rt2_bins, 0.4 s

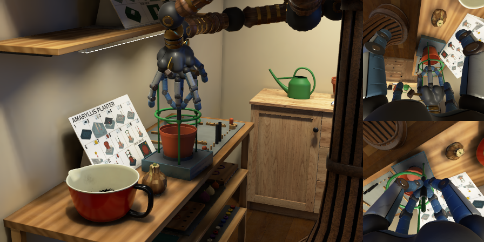R 499 394 298, 0 0 -100, 91 42 0, 9, tips 0 -14 179, 14 0 178, 0 15 178, -15 0 178. L 403 560 399, 13 -37 -92, 46 85 -28, 195, tips 0 110 179, 110 0 179, 0 -110 179, -110 0 179. Base. Camera -415 1949 775, 48 -83 -29, -86 -50 0

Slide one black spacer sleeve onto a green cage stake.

0 128 128 128 128 128 128 237 128 114 135 147 128 139 127 148 140 110 128 139 128 128 128 128 128 128 0 128 128 128 128 128 128 128 128 128 128 128 128 128 128 128
